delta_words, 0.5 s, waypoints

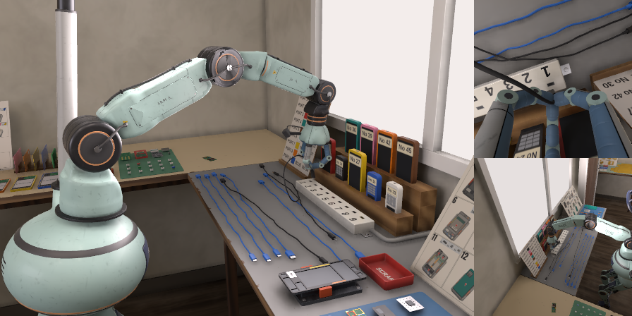R 220 440 1325, -9 99 7, 52 -1 85, 0, tips 0 -7 133, 5 5 134, -8 4 131. Base. Camera 515, -1 29 96, 100 4 0

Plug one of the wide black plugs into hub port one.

R left 7 away 1t500503498i495495496m503499498 B500500500
